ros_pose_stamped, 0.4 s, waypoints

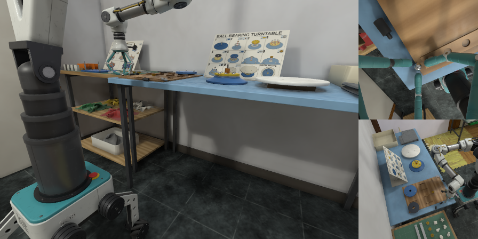R 441 112 774, 0 0 -100, -85 -53 0, 27, tips 0 -20 168, 17 10 168, -18 10 168. Base. Camera -245 -678 879, 81 49 -33, 52 -85 2
pose: {position: {x: 0.4407, y: 0.1125, z: 0.7742}, orientation: {x: 0.875, y: -0.484, z: 0.000, w: 0.001}}
gripper: {position: 0.0275}
thumb: {thumb_x: 0.0000, thumb_y: -0.0199, thumb_z: 0.1675}
index: {index_x: 0.0174, index_y: 0.0100, index_z: 0.1676}
middle: {middle_x: -0.0177, middle_y: 0.0102, middle_z: 0.1677}
base: {forward: 0.0000, left: 0.0000, turn_left: 0.000}

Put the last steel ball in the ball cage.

pose: {position: {x: 0.4407, y: 0.1127, z: 0.7717}, orientation: {x: 0.875, y: -0.484, z: 0.000, w: 0.000}}
gripper: {position: 0.0214}
thumb: {thumb_x: 0.0000, thumb_y: -0.0149, thumb_z: 0.1675}
index: {index_x: 0.0134, index_y: 0.0080, index_z: 0.1676}
middle: {middle_x: -0.0127, middle_y: 0.0072, middle_z: 0.1677}
